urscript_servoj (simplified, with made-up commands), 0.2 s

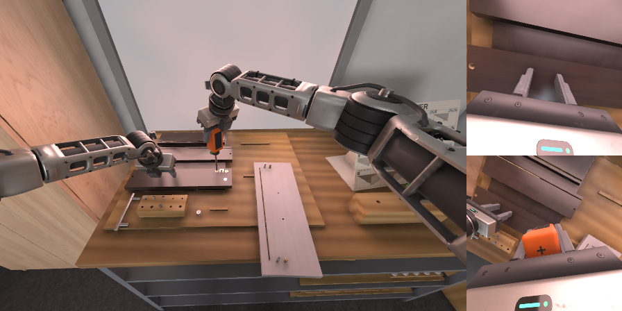R joints 86 8 -86 59 79 -70 16, 606 8 206, 31 22 -92, 57 -82 0, 42. L joints 77 31 -102 69 -108 51 -140, 597 192 54, 36 -5 -93, -14 -99 0, 44. Torso joints 480. Base. Camera 119 -9 542, 75 -7 -66, -10 -99 0
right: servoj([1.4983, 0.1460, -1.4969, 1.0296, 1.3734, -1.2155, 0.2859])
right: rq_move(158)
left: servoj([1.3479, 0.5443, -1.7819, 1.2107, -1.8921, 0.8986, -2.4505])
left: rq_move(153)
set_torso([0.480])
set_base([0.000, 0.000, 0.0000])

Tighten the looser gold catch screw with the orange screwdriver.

right: servoj([1.4796, 0.1256, -1.5053, 0.9841, 1.3754, -1.2098, 0.2699])
right: rq_move(181)
left: servoj([1.3200, 0.5225, -1.7858, 1.1617, -1.8723, 0.8861, -2.4748])
left: rq_move(152)
set_torso([0.479])
